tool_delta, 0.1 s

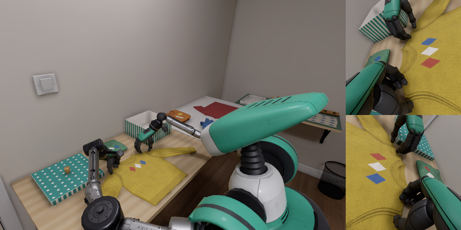R -133 626 885, -1 100 -1, -91 -1 -41, 34, tips 15 23 124, 21 71 125, 4 71 125, -12 72 122, -28 74 109. L -263 624 719, -1 100 1, -17 1 -98, 34, tips 15 -22 124, 21 -71 125, 4 -71 125, -12 -72 122, -28 -74 109. Base. Camera 648, 2 41 91, 100 -5 0

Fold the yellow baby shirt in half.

R500499504500500500501t500500500i500501500m500500500r500500500l500500500 L500500504500500500501t500500500i500500500m500500500r500500500l500500500 B500500500
